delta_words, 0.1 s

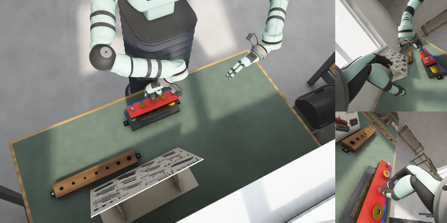R -20 1079 606, 0 100 0, -99 0 -13, 10, tips 12 23 104, 13 54 105, 6 36 58. L 315 975 674, -47 85 -24, 55 49 68, 69, tips 13 2 105, 20 -80 105, 5 -81 105. Base. Camera 1229, 4 89 45, 100 -4 0

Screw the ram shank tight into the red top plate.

R away 1 cw 18 close 10t501515496i502485495m500500497 L right 0 tipaway 0 close 1t500501500i500499500m500500500 B500500500
